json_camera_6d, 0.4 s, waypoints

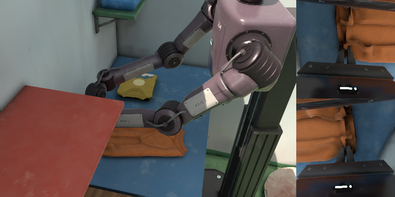R -217 137 1350, -2 77 64, -100 -2 -1, 4. L -218 208 1265, -3 77 63, 100 2 1, 7. Base. Camera 987, 2 -77 -64
{"right": {"position": [-0.217, 0.137, 1.350], "rotation": [-0.003, 0.636, -0.772, -1.000, -0.021, -0.013], "gripper": 0.004}, "left": {"position": [-0.218, 0.208, 1.265], "rotation": [0.004, -0.632, 0.775, 1.000, 0.025, 0.014], "gripper": 0.007}, "base": [0.000, 0.000, 0.000]}

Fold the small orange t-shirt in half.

{"right": {"position": [-0.206, 0.125, 1.341], "rotation": [-0.019, 0.634, -0.773, -1.000, -0.028, 0.002], "gripper": 0.000}, "left": {"position": [-0.208, 0.193, 1.252], "rotation": [0.001, -0.636, 0.772, 1.000, 0.016, 0.012], "gripper": 0.005}, "base": [0.000, 0.000, 0.000]}
